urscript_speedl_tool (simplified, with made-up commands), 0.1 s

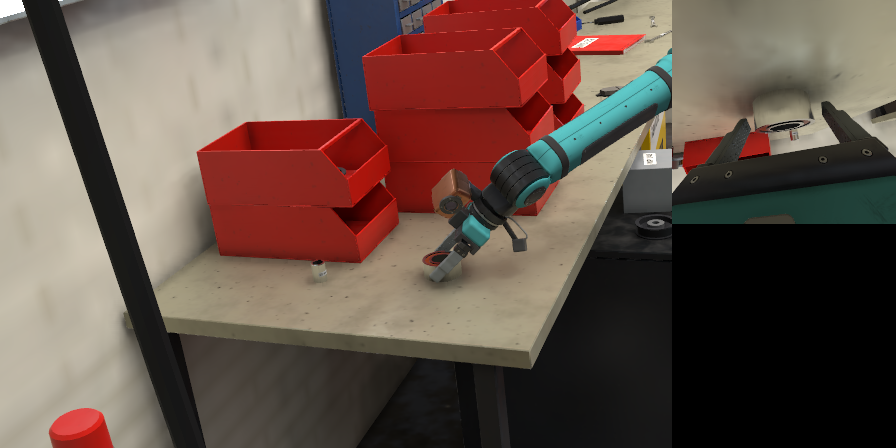R 88 729 1613, -71 69 13, -18 0 -98, 100. Camera 751, -5 36 93, 99 15 0

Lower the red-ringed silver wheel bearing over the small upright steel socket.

speedl(in_tool([0.005, 0.003, 0.006, 0.00, 0.00, 0.00]), a=5)
rq_move(116)
